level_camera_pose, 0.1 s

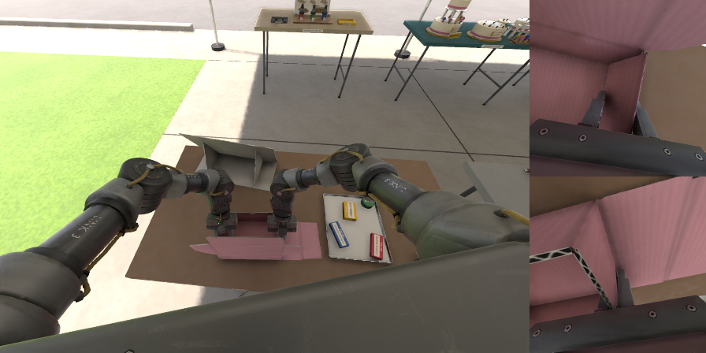R 67 812 257, 0 91 -42, 100 0 -1, 3. L -164 789 258, 0 91 -42, -100 1 1, 38. Base. Head -10 54. Camera 1615, 0 81 59, 100 0 0
R517703314500591458600500499003 L459697315500591458400501501038 B500500500 E500500

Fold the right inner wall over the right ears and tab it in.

R517705314500591458600500499000 L457701315500591458400500501018 E501500
